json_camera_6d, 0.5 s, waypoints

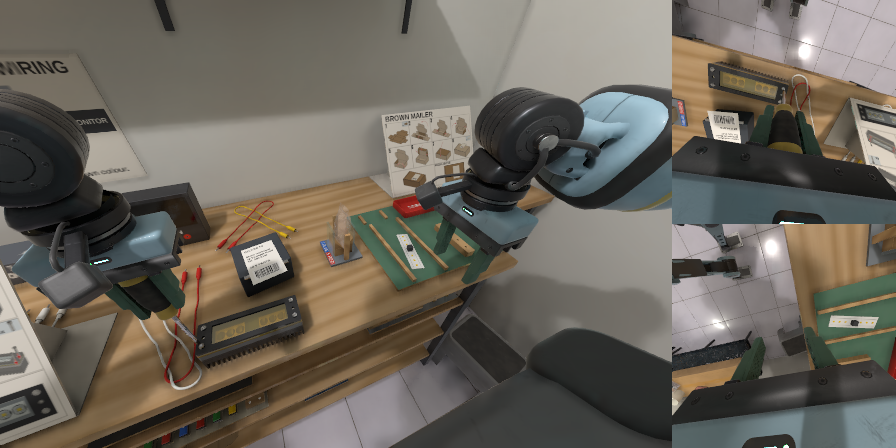R 196 61 369, 0 78 63, -35 -59 73, 55. L -233 105 297, 1 78 63, -92 25 -30, 29. Base. Head -21 39. Camera 471, 0 -77 -63
{"right": {"position": [0.196, 0.061, 0.369], "rotation": [-0.935, 0.220, -0.278, -0.354, -0.589, 0.726], "gripper": 0.055}, "left": {"position": [-0.233, 0.105, 0.297], "rotation": [0.390, 0.579, -0.716, -0.921, 0.254, -0.297], "gripper": 0.029}, "base": [0.000, 0.000, 0.000], "head": [-0.368, 0.684]}

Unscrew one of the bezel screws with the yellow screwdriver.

{"right": {"position": [0.196, 0.061, 0.369], "rotation": [-0.935, 0.221, -0.278, -0.355, -0.589, 0.727], "gripper": 0.055}, "left": {"position": [-0.235, 0.104, 0.298], "rotation": [-0.703, 0.451, -0.550, -0.711, -0.438, 0.550], "gripper": 0.000}, "base": [0.000, 0.000, 0.000], "head": [-0.369, 0.684]}
